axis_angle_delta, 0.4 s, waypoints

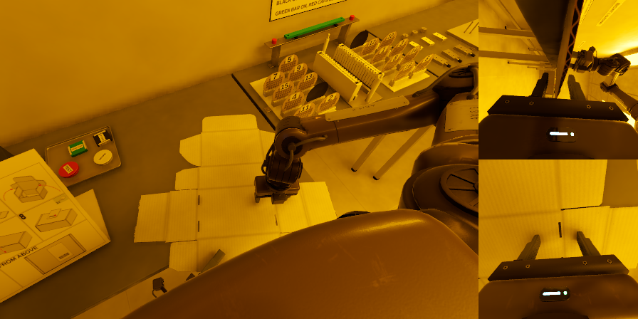R 329 -258 16, 9 -4 -100, -40 -92 0, 74. L 252 -50 2, 42 -91 0, -1 0 100, 39. Base. Camera 116 -33 668, 49 -26 -83, -47 -88 0

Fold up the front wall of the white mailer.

right position: -0.4 -0.2 -0.6; rotation: 0.26 0.97 -0.01 0.4; gripper: 7.4
left position: 0.0 0.0 0.0; rotation: -0.29 0.60 0.75 0.1; gripper: 0.0
base: 0.0 0.0 0.0
